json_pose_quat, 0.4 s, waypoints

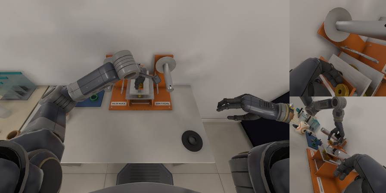R 313 -339 262, 24 41 -88, 44 76 47, 49, tips 15 15 125, 24 79 126, 6 79 125, -10 40 66, -21 39 59. L 485 28 251, 5 13 -99, -93 37 0, 33, tips 15 -23 124, 23 -71 125, 6 -71 125, -10 -40 66, -21 -39 60. Base. Head 0 54. Camera 106 -1 671, 58 0 -81, 0 -100 0
{"right": {"position": [0.313, -0.339, 0.262], "rotation": [0.063, 0.251, 0.937, 0.234], "gripper": 0.049, "thumb": [0.015, 0.015, 0.125], "index": [0.024, 0.079, 0.126], "middle": [0.006, 0.079, 0.125], "ring": [-0.010, 0.040, 0.066], "little": [-0.021, 0.039, 0.059]}, "left": {"position": [0.485, 0.028, 0.251], "rotation": [0.058, -0.559, 0.826, 0.038], "gripper": 0.033, "thumb": [0.015, -0.023, 0.124], "index": [0.023, -0.071, 0.125], "middle": [0.006, -0.071, 0.125], "ring": [-0.010, -0.040, 0.066], "little": [-0.021, -0.039, 0.060]}, "base": [0.000, 0.000, 0.000], "head": [0.000, 0.949]}

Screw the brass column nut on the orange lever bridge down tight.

{"right": {"thumb": [0.015, 0.014, 0.125], "index": [0.024, 0.078, 0.126], "middle": [0.006, 0.079, 0.126]}, "left": {"rotation": [0.059, -0.544, 0.836, 0.039], "gripper": 0.012, "thumb": [0.015, -0.027, 0.124], "index": [0.023, -0.065, 0.125], "middle": [0.006, -0.064, 0.125]}}
